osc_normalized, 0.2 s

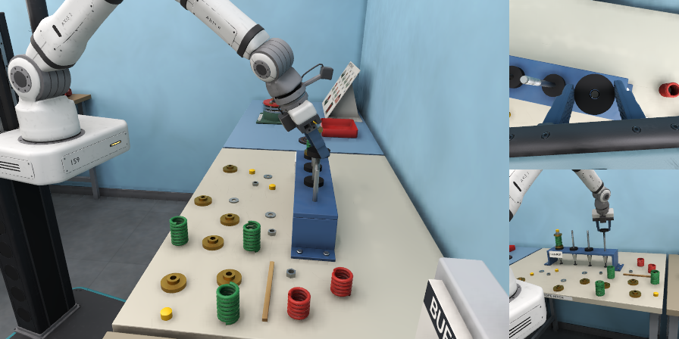R 786 71 234, 44 25 -86, 49 -87 0, 51. Base. Camera 928 -724 507, -32 87 -38, 94 35 1

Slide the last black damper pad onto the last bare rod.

[0.002, 0.000, -0.085, 0.000, 0.000, 0.000, 0.35, 0.000, 0.000, 0.000]
